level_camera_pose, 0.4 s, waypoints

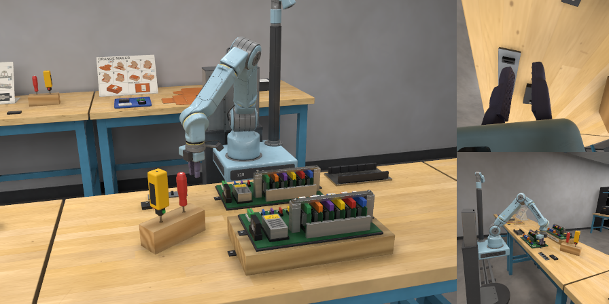R -123 595 1465, 0 100 1, 63 1 -78, 23. Base. Camera 686, -1 33 94, 100 2 0
R469649616500600501563501422023 B500500500

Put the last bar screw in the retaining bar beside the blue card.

R447653608500600501591501459023
